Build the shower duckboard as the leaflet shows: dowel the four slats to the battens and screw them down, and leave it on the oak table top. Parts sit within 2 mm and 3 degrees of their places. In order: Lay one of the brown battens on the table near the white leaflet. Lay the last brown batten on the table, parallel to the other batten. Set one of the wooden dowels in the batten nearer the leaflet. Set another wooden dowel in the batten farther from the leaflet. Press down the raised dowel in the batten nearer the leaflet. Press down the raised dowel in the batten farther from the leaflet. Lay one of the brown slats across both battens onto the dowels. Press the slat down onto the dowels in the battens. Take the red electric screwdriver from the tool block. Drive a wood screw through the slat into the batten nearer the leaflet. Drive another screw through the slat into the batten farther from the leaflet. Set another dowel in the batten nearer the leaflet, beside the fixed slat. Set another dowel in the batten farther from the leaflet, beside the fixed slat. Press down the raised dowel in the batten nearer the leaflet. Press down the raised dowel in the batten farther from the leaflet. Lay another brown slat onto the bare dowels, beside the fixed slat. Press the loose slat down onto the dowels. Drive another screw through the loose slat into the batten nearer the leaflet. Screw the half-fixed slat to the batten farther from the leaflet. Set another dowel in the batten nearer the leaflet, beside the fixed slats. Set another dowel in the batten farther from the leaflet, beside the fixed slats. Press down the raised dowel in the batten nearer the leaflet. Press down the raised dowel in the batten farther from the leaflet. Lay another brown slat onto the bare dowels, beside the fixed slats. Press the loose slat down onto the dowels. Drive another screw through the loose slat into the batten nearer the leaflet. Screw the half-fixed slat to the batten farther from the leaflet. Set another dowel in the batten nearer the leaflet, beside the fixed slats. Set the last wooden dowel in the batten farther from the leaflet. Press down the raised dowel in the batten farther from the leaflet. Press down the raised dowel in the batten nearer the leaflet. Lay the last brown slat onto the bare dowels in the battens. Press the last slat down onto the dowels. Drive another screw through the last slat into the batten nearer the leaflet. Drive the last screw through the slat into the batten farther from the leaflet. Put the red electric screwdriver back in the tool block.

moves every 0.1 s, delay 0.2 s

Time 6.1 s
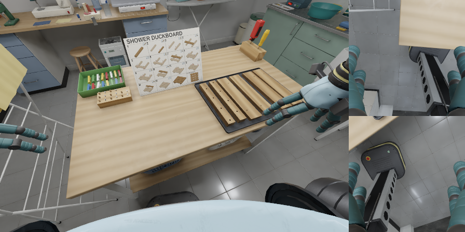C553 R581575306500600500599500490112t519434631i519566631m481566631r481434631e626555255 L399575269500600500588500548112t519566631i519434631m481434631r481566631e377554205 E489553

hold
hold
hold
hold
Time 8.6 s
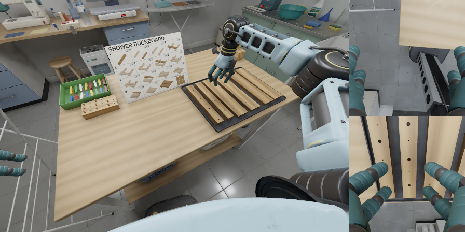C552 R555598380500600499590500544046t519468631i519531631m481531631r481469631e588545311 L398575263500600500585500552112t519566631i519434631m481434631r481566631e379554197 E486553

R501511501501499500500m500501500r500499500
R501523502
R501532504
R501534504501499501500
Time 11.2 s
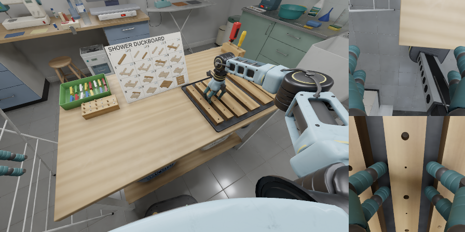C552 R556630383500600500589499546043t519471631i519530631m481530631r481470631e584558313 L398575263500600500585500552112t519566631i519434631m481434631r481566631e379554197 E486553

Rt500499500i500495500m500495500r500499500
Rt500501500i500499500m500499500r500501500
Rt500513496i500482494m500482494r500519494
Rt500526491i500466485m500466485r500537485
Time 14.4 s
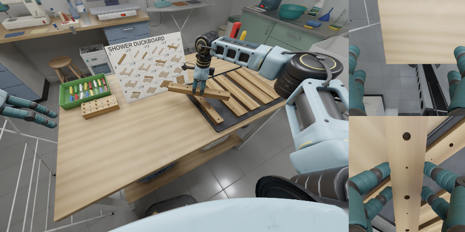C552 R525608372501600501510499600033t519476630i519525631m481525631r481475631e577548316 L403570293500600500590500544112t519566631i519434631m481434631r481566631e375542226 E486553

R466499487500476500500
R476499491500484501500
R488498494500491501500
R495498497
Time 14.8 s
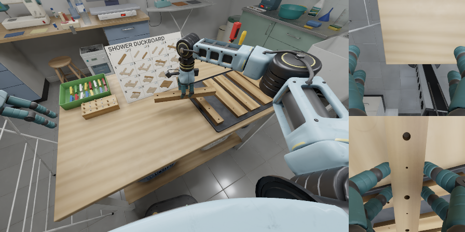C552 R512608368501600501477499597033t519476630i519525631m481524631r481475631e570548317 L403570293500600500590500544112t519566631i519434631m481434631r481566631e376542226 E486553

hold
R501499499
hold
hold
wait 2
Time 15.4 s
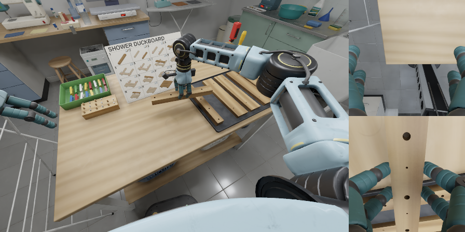C552 R510608367500600501474499597033t519476630i519525631m481524631r481475631e569548318 L403570292500600500590500544112t519566631i519434631m481434631r481566631e375542226 E486553

R502499499 L502499499
hold
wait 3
B501500505
B504501519
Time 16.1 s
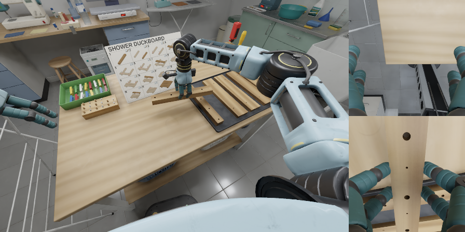C552 R510608368500600501474499597033t519476630i519525631m481524631r481475631e569548318 L403570293500600500590500544112t519566631i519434631m481434631r481566631e375542226 E486553

B508501537
B511501551
B511502555
B510502551
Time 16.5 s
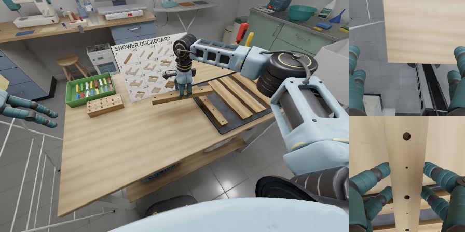C552 R510608368500600501474499597033t519476630i519525631m481524631r481475631e566548320 L403570293500600500590500544112t519566631i519434631m481434631r481566631e374542224 E486553

B508501538
B504501519
hold
hold
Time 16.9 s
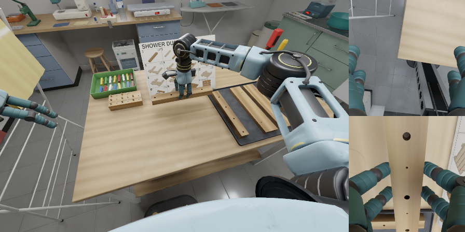C552 R511608367500600501474499597033t519476630i519525631m481524631r481475631e570548317 L403570292500600500590500544112t519566631i519434631m481434631r481566631e376542225 E486553

hold
hold
hold
Rt500528488i500456473
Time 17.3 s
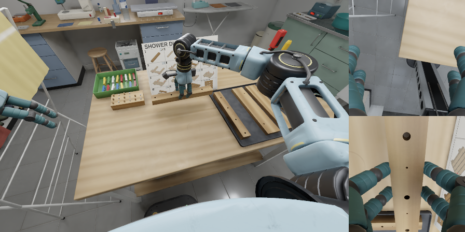C552 R510608368500600501474499597033t519476630i519525631m481524631r481475631e569548318 L403570293500600500590500544112t519566631i519434631m481434631r481566631e375542226 E486553

L501499498
hold
hold
hold
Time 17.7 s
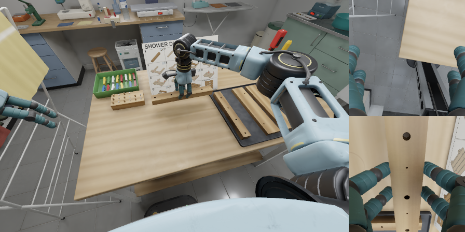C552 R510608367500600501474499597033t519475630i519525631m481524631r481475631e569548317 L403570293500600500590500544112t519566631i519434631m481434631r481566631e376542226 E486553

R500511499
R500524499
R500536498
R500538499
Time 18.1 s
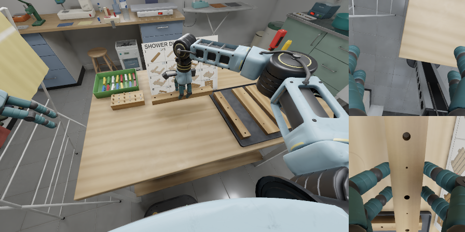C552 R510610368500600501474499597033t519475630i519524631m481524631r481475631e569550318 L403570293500600500590500544112t519566631i519434631m481434631r481566631e375542226 E486553

R501533499
R501523498
R501512498
hold
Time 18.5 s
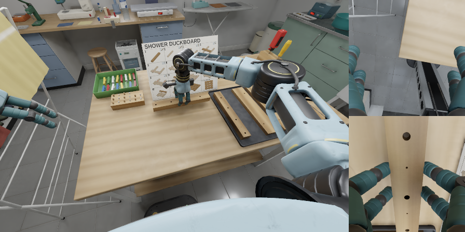C552 R510622368500600501474500597033t519475630i519524631m481524631r481475631e568554318 L403570292500600500590500544112t519566631i519434631m481434631r481566631e375542226 E486553

hold
hold
R500506499
R500512499
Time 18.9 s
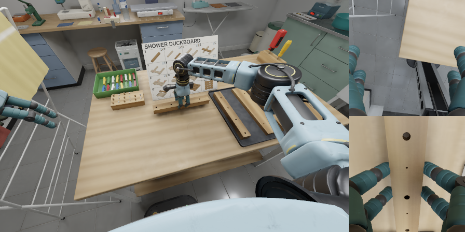C552 R510625367500600501474499597033t519475630i519524631m481524631r481475631e568556318 L403570292500600500590500544112t519566631i519434631m481434631r481566631e375542226 E486553

R500514498499500500500
R501511498
R501508499500500501500
R501506499
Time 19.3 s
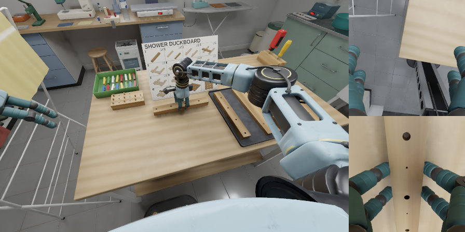C552 R510630367500600500474500597033t519475630i519524631m481524631r481475631e566558318 L403570292500600500590500544112t519566631i519434631m481434631r481566631e376542226 E486553

R501504499
hold
hold
hold
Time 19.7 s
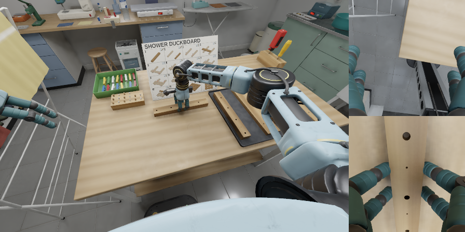C552 R510631368500600500474499597033t519475630i519524631m481524631r481475631e566559318 L403570293500600500590500544112t519566631i519434631m481434631r481566631e375542226 E486553

R501500499t500522492i500464482m500465482r500535483
Rt500508498i500487496m500487496r500513496
Rt500499500i500501500m500501500r500499500
Rt500497500i500503500m500503500r500497500
Rt500496500i500505500m500505500r500496500
Rt500492500i500508500m500508500r500492500
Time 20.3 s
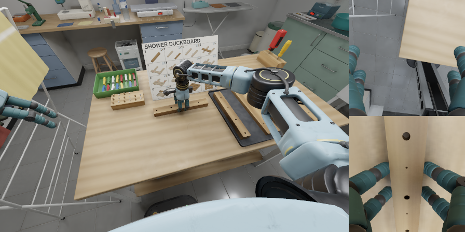C552 R510631368500600501474499597037t519473630i519526631m481526631r481473631e566559318 L403570293500600500590500544112t519566631i519434631m481434631r481566631e375542226 E486553

Rt500494500
Ri500504500m500504500r500496500
hold
hold
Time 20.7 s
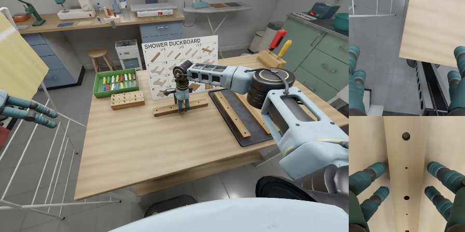C552 R510632367499600500474500597051t519466630i519533631m481533631r481466631e566559318 L403570293500600500590500544112t519566631i519434631m481434631r481566631e375542226 E486553

R501487499
R501474499500501500500
R501463499500507500500
R504459498500514500500
R516464496500524500500
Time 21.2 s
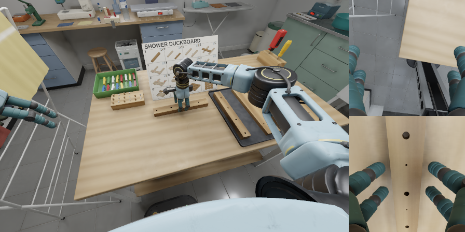C552 R510626367499600500475499597052t519466630i519534631m481534631r481466631e568556318 L403570293500600500590500544112t519566631i519434631m481434631r481566631e375542226 E486553

R532472494499533500500i500499500m500499500r500501500
R548483492499538500500t500506500i500491499m500491499r500509499
R560492490499540500500t500501500i500499500m500499500r500501500
R566497489499540500500t500509499i500488498m500488498r500512498
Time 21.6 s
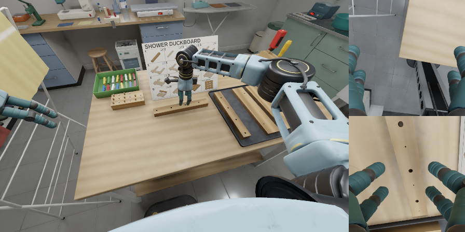C552 R514615367499600501499499600052t519466630i519534631m481534631r481466631e574552317 L403570293500600500590500544112t519566631i519434631m481434631r481566631e376542226 E486553

R567500488499541500500t500499501i500502501m500502501r500498501e548496475
R567500488499541499500t500498501
R567500487499541499500i500506501m500506501r500494501
R566500488499540499500
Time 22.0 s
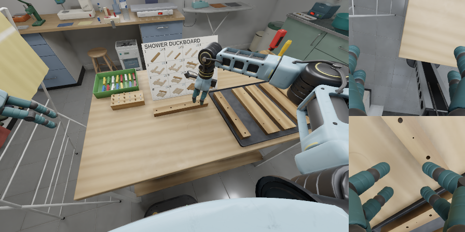C552 R538613363499600501552500586041t519471631i519528631m481527630r481472630e595549308 L403570293500600500590500544112t519566631i519434631m481434631r481566631e375542226 E486553

R564500488499539500500
R558500490499535500500
R549500491500529499500
R537500493500522499500
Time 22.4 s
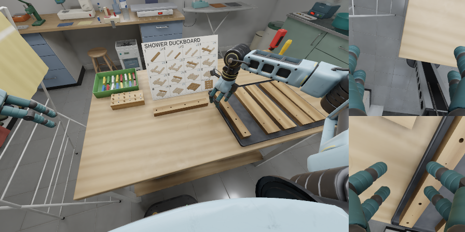C552 R561613359499600500586500551048t519468631i519532631m481532631r481468631e608550297 L403569293500600500590500544112t519566631i519434631m481434631r481566631e375542226 E486553

R525500495500515499500
R513500496
R506500498500504499500
hold
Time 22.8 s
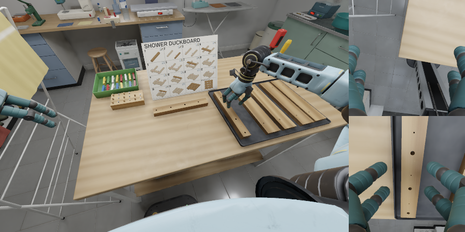C552 R573613358500600500596500528048t519468631i519532631m481532631r481468631e612551291 L403569293500600500590500544112t519566631i519434631m481434631r481566631e375542227 E486553

R500499499500500500500
hold
hold
R501511499
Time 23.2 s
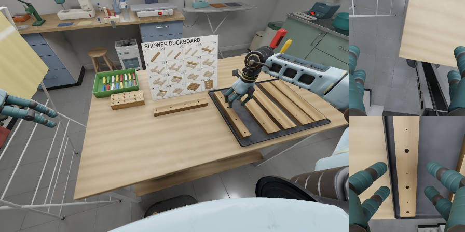C552 R574613357500600500597500526048t519468631i519532631m481532631r481468631e613551291 L403570293500600500590500544112t519566631i519434631m481434631r481566631e375542226 E486553

R502522500
R503527500
R502524500500500500500
R501519500
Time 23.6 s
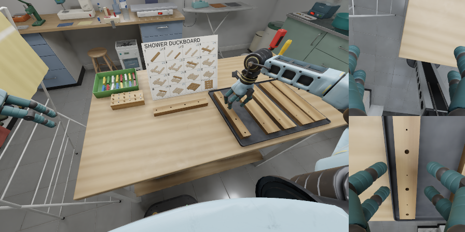C552 R574616358500600500597500526048t519468631i519532631m481532631r481468631e612551291 L403569293500600500590500544112t519566631i519434631m481434631r481566631e375542227 E486553

R501515499
R501513499
R501512499
R500512499e497500504
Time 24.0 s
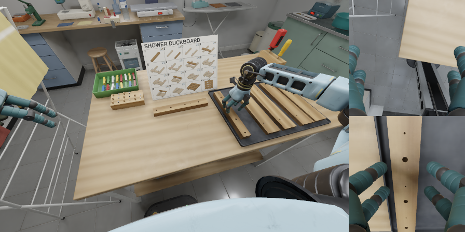C552 R575624358500600500596500526048t519468631i519532631m481532631r481468631e612553292 L403569293500600500590500544112t519566631i519434631m481434631r481566631e375542226 E486553

R500511498
R500507499
hold
R500500499
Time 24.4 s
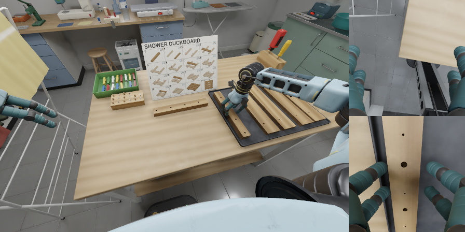C552 R575629358500600500597500526048t519468631i519532631m481532631r481468631e611554293 L403570293500600500590500544112t519566631i519434631m481434631r481566631e375542226 E486553

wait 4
R499499499
hold
hold
R499499499
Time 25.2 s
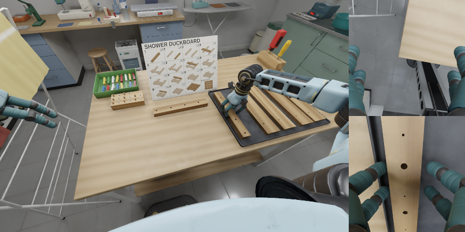C552 R575630358500600500597500526048t519468631i519532631m481532631r481468631e611554293 L403570293500600500590500544112t519566631i519434631m481434631r481566631e375542226 E486553

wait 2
Rt500505500i500495500m500495500r500505500
hold
Rt500505500i500495500m500495500r500505500
Rt500501500i500495500m500495500r500505500
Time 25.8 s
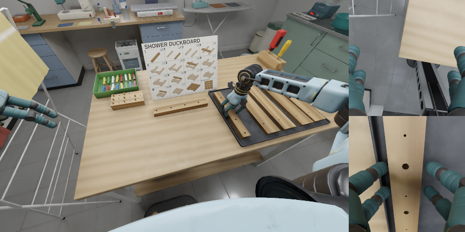C552 R575630358500600500597500526043t519471631i519530631m481530631r481470631e611554293 L403570293500600500590500544112t519566631i519434631m481434631r481566631e375542226 E486553

Ri500495500m500495500r500501500
Rt500501500i500499500m500499500r500501500
Rt500513497i500482495m500483495r500519495
Rt500525491i500466485m500466485r500536484
Rt500532485i500456474m500456474r500546473
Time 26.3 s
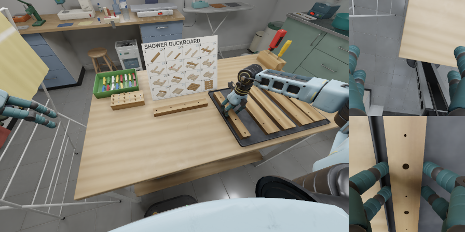C552 R575630358500600500597500526036t519473631i519525631m481525631r481473631e611554293 L403570293500600500590500544112t519566631i519434631m481434631r481566631e375542226 E486553

Rr500544474
hold
Rt500529487i500456473r500543475
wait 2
R500487499
R500474499500499500500
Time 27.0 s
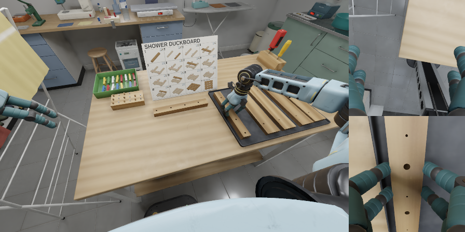C552 R575630358500600500596500526033t519476630i519525631m481525631r481475631e611554293 L403570293500600500590500544112t519566631i519434631m481434631r481566631e375542226 E486553

R500463499500496500500
R497461497500490500500
R485469486500480500500
R470480474500469500500
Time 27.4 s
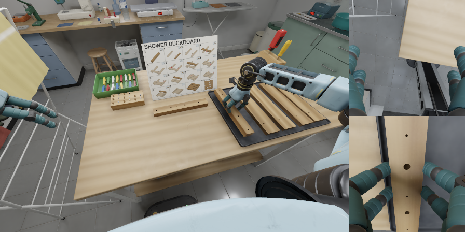C552 R574620357500600500595500531033t519476630i519525631m481525631r481475631e612552291 L403570293500600500590500544112t519566631i519434631m481434631r481566631e375542226 E486553

R457491463499462500500
R450496458499459500500
R447498455499459500500
R447499454499458501500e493497510 Le500501501
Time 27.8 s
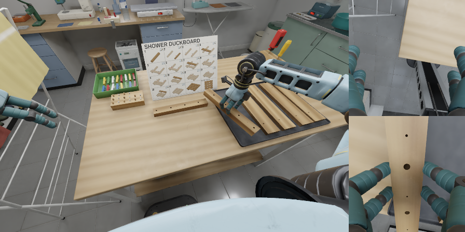C552 R562615347501600500575499566033t519476630i519525631m481525631r481475631e613551290 L403570293500600500590500544112t519566631i519434631m481434631r481566631e375542226 E486553

R447500454499458501500
R448502455499458501500
R449509456499459500500
R452516458499460500500
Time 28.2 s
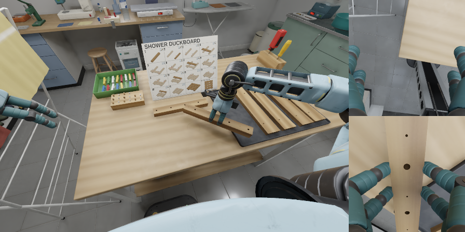C552 R546615334500600500539499592033t519476630i519525631m481525631r481475631e611551293 L403570293500600500590500544112t519566631i519434631m481434631r481566631e375542226 E486553

R457520462499463501500
R464519467499468501500
R474515475500476501500e479502517
R482510482500484501500e484501512
